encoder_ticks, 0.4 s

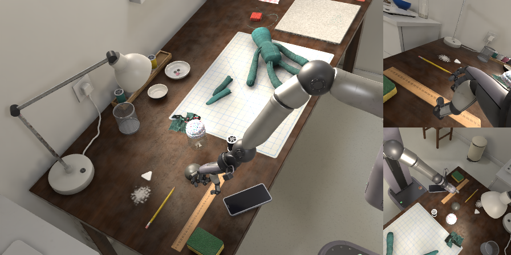R joints 119 -12 27 86 25 13 0, 559 153 62, 0 50 -87, 100 1 0, 29, tips 13 10 91, 13 68 91, 5 37 62, -8 34 55. Torso joints 704. Camera 108 692 1155, 43 -51 -75, -85 -51 -13
3400,1907,2357,3024,2329,2197,2045,29,13,10,91,13,68,91,5,37,62,-8,34,55,704

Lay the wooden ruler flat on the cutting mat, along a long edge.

3333,1836,2339,2951,2359,2217,2056,29,13,10,90,13,68,91,5,37,62,-8,34,56,704
